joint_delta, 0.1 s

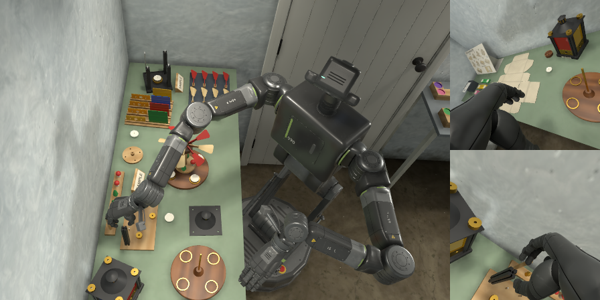R joints 93 13 -114 42 74 -66 79, 699 -227 193, -1 1 -100, 75 -66 -1, 32, tips 15 23 125, 24 70 125, 6 70 125, -10 40 66, -21 39 60. L joints 86 53 -78 116 59 -82 62, 486 206 285, 0 0 -100, -100 0 0, 96, tips 15 12 123, 21 -106 124, 4 -106 125, -13 -107 122, -28 -104 102. Torso joints 362. Base. Camera 933 369 1521, -45 -37 -81, -74 67 10

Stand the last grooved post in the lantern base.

R483485501472492513499501t500500500i500500500m500500500r500500500l500500500 L500500500501500500500500 B500500500
